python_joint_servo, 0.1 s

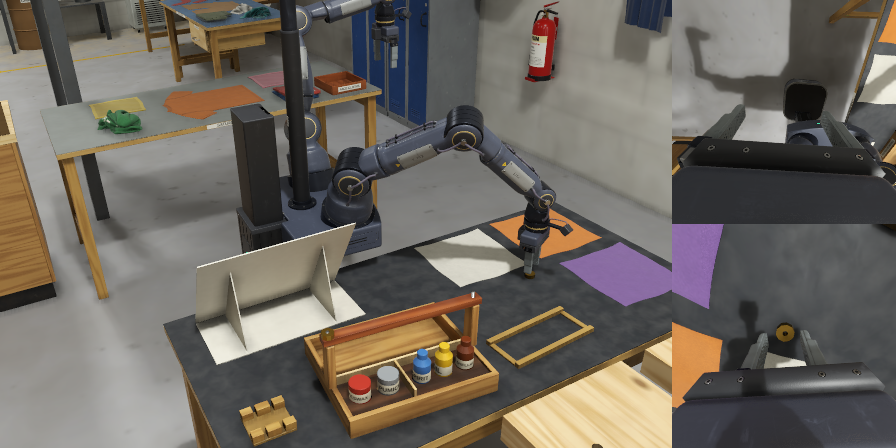R joints 34 50 4 77 -28 46 46, 494 -468 40, 0 0 -100, -86 -50 0, 46. L joints -8 7 3 73 -21 102 7, 408 272 482, 0 0 -100, 0 -100 0, 110. Torso joints 591. Base. Camera -620 -1711 1060, 33 81 -48, 92 -40 -4
right.servo_j([0.596, 0.864, 0.064, 1.336, -0.485, 0.810, 0.797])
right.gripper.move(0.046)
left.servo_j([-0.137, 0.129, 0.056, 1.281, -0.359, 1.788, 0.124])
left.gripper.move(0.110)
torso.move(0.591)
base.move(0.000, 0.000, 0.000)

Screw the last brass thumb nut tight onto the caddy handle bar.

right.servo_j([0.602, 0.868, 0.070, 1.335, -0.492, 0.809, 0.766])
right.gripper.move(0.043)
base.move(0.000, 0.000, 0.001)
